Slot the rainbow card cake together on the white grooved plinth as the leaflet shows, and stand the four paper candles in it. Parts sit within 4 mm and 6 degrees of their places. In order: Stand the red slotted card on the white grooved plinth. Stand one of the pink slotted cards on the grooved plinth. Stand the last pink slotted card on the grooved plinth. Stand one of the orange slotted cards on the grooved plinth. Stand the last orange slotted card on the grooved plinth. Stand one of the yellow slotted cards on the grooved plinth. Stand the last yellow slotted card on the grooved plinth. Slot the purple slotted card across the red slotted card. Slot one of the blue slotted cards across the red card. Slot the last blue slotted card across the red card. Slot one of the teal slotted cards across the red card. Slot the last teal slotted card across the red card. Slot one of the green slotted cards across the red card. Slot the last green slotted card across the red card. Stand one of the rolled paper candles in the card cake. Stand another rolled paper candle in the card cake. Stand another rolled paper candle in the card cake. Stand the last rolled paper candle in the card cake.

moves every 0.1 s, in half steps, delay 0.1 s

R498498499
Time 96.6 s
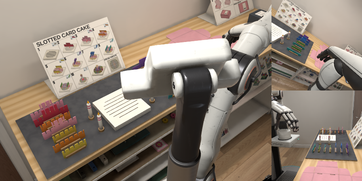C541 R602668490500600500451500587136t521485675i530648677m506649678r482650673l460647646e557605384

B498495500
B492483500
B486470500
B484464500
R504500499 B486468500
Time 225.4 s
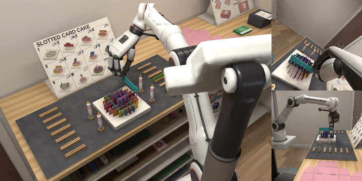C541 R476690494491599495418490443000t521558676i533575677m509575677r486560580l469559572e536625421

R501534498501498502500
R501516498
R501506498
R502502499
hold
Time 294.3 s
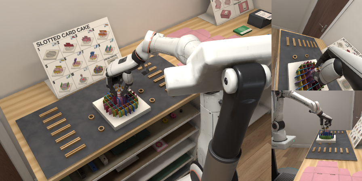C541 R473697472493600501401493515005t522548677i523585678m510564589r486561579l469560572e546601380

R502478499t500486500i499514500m500498510r500497509l501496505
R500454500t500483500i499518500m499500508r500499507l501498505
R501432498t499483500i499517500m499500504r500499504l501498508
R505410496m500498506r500500503l501499506
R513400494m500499507l501499506
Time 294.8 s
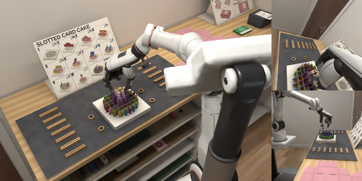C541 R473688472493600501401493515033t522529677i522604678m509563597r486559587l469557578e547600378

R535402484m500500507r500500503
R559418473r500500503
R582436465r500500503l500500501
R593460460
R592478458r500499502
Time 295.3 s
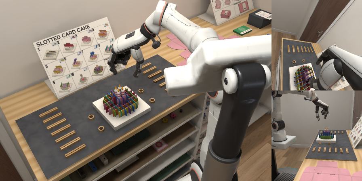C541 R485664467492600502401492515041t521523677i521610678m509562605r486558591l470556584e552599366

R589488461
R565496472
R541500483
R519502493
hold
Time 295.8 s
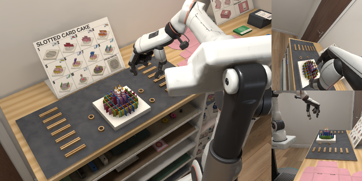C541 R505661458492600502401491515041t521523677i521610678m509562605r486557593l469556584e554599355

hold
hold
hold
hold
hold
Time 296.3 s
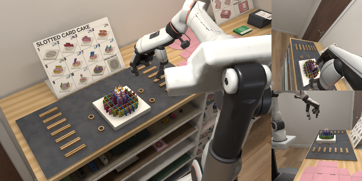C541 R505661458493600501401493515041t521523677i521610678m509562605r486557593l469556584e554599355

hold
hold
hold
hold
hold
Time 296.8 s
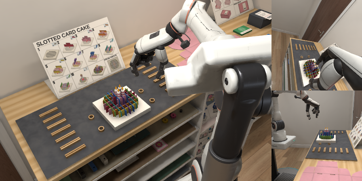C541 R505661458493600501401493515041t521523677i521610678m509562605r486557593l469556584e554599355

hold
hold
hold
hold
hold
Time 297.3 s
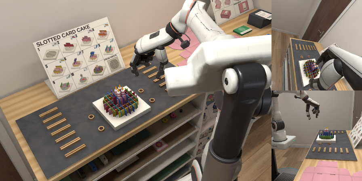C541 R505661458493600501401493515041t521523677i521610678m509562605r486557593l469556584e554599355

done
